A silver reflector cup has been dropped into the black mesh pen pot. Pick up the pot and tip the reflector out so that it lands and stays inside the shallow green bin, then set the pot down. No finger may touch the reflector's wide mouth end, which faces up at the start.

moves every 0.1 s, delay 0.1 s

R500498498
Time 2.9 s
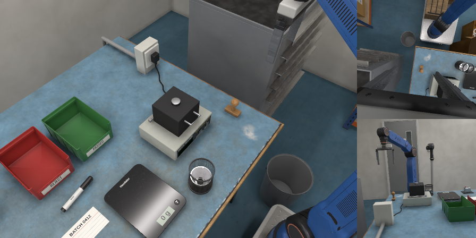C552 R580646435500600499438499421128

R497502496499501501500
R492507493497503503500
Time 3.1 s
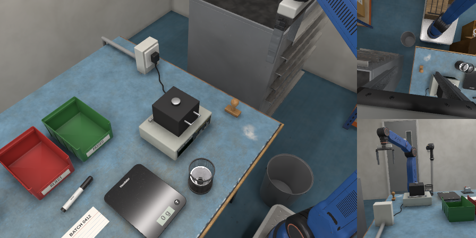C552 R580647435499600499438499422128

R485515488495506505500
R480520483493509506500
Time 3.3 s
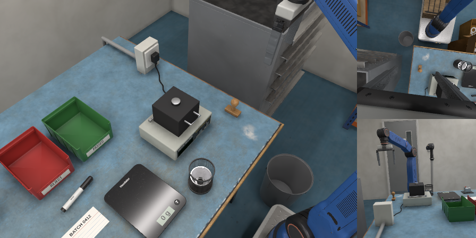C552 R577650433496600496435494424128

R475524478491511507500
R472526475489512507500
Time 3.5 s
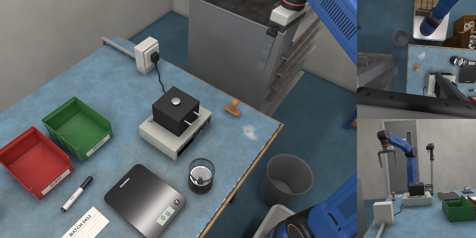C552 R572655429491599490430487430128

R472527473488513507500
R473525472487513507500
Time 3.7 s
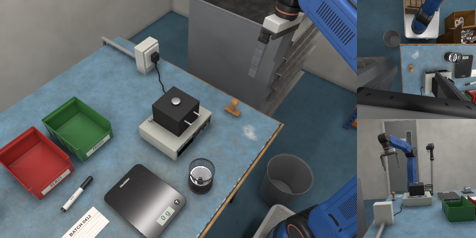C552 R567661424486598483425478438128

R475523471487513507500
R475521472487513506500
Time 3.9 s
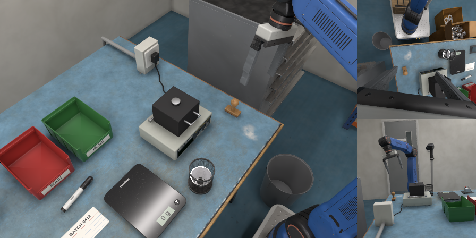C552 R563665420481596477422471445128

R476519471486514505500
R478518471486514504500
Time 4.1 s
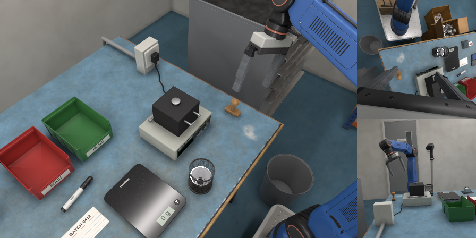C552 R556671413474591469417462459128

R479516472486513504500
R480515473486513503500
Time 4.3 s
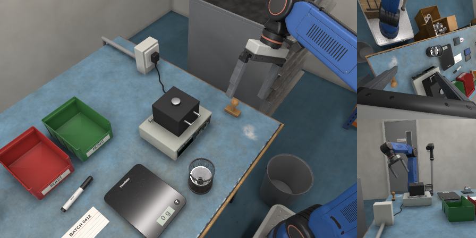C552 R553674408470588465415458468128

R481514473485513502500
R482513473485512502500
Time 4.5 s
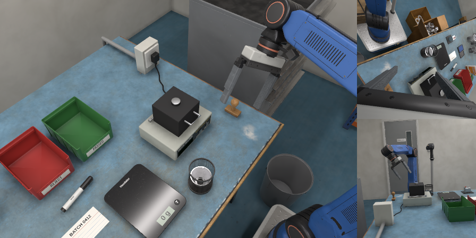C552 R548678402464583457413453484128

R483511473485512502500
R484510474485512501500
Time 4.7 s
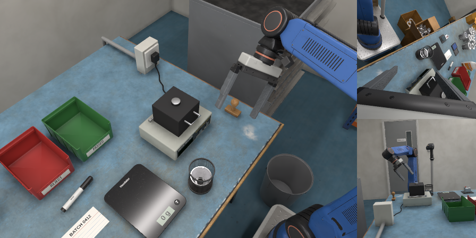C552 R545681397459577452413451496128

R485509474485512500500
R485509475485512499500
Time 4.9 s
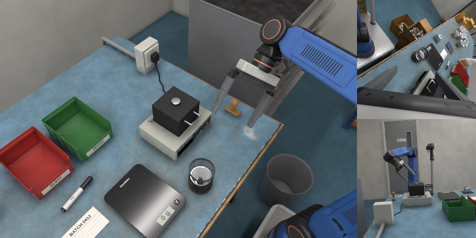C552 R541683391455572448413452509128

R485508476485512499500
R486507477484512499500
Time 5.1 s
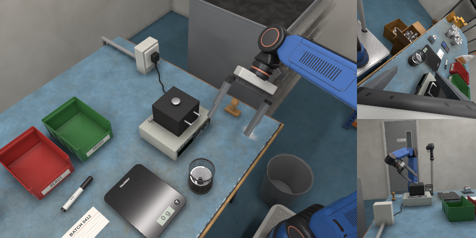C552 R539684388452568445413454518128

R488506478484511499500
R489506478484511499500
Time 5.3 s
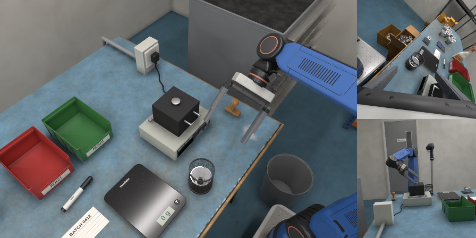C552 R536686382447561441415458533128

R489506479484511498500
R489505480484511498500
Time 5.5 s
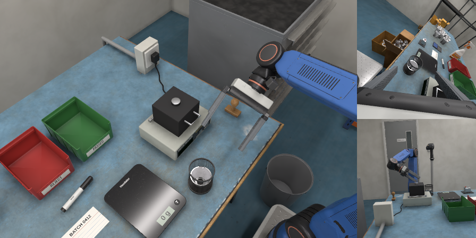C552 R533688378443555439418464544128

R490505481484510497500
R491504481484510497500
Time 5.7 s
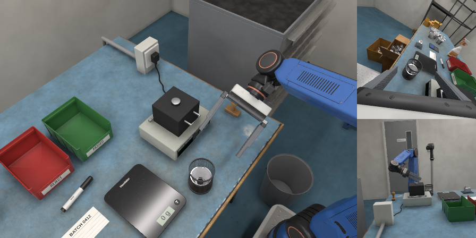C552 R531689374439549437421471554128

R492504482484510497500
R492504483484510497500
